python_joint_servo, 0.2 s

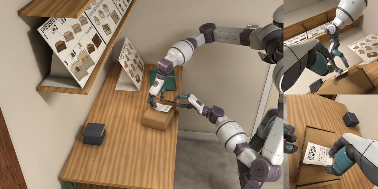R joints 83 47 -92 96 74 -53 9, 684 -170 939, -15 -14 -98, 72 67 -20, 40, tips 21 28 153, 30 89 155, 6 89 155. L joints 24 30 -63 117 -67 -43 89, 552 -99 982, 80 -35 -48, -45 18 -88, 22, tips 22 -48 153, 30 -94 159, 6 -88 155. Torso joints 563. Base. Camera 699 1495 2149, 5 -82 -57, -100 -5 0
right.servo_j([1.444, 0.826, -1.606, 1.672, 1.295, -0.921, 0.154])
right.gripper.move(0.040)
right.move_thumb(0.021, 0.028, 0.153)
right.move_index(0.030, 0.089, 0.155)
right.move_middle(0.006, 0.089, 0.155)
left.servo_j([0.423, 0.516, -1.094, 2.049, -1.162, -0.753, 1.552])
left.gripper.move(0.022)
left.move_thumb(0.022, -0.048, 0.153)
left.move_index(0.030, -0.094, 0.159)
left.move_middle(0.006, -0.088, 0.155)
torso.move(0.563)
base.move(0.000, 0.000, 0.000)

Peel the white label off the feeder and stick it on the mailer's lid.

right.servo_j([1.444, 0.819, -1.614, 1.664, 1.285, -0.932, 0.159])
right.gripper.move(0.046)
right.move_index(0.029, 0.098, 0.157)
right.move_middle(0.006, 0.088, 0.155)
left.servo_j([0.423, 0.522, -1.091, 2.053, -1.160, -0.751, 1.553])
left.gripper.move(0.024)
left.move_index(0.030, -0.097, 0.159)
left.move_middle(0.006, -0.088, 0.154)
torso.move(0.562)
